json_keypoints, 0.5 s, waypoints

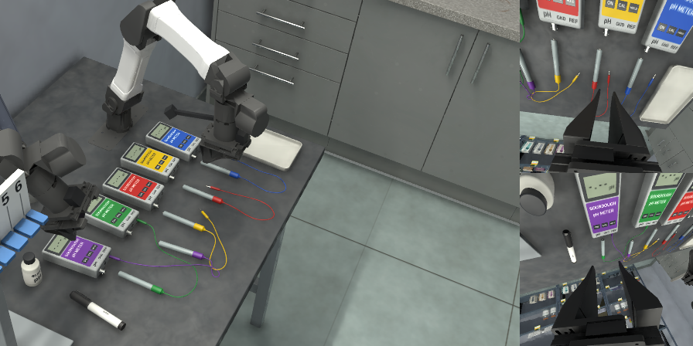R 235 -147 145, 47 27 -84, -19 96 19, 40. L 360 203 112, 4 1 -100, 1 100 1, 21. Camera 802 -851 1215, -20 68 -71, 91 39 12
{"right": {"points": [178.6, -178.9, 245.9, 241.0, -175.9, 139.1, 229.3, -118.2, 150.8]}, "left": {"points": [355.2, 201.7, 232.2, 360.3, 223.2, 112.5, 360.1, 182.6, 112.1]}}

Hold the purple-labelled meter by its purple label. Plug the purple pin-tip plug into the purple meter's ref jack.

{"right": {"points": [178.6, -179.0, 245.9, 241.0, -175.9, 139.1, 229.3, -118.3, 150.8]}, "left": {"points": [399.1, 124.3, 159.6, 411.8, 139.1, 39.4, 392.7, 103.2, 39.9]}}
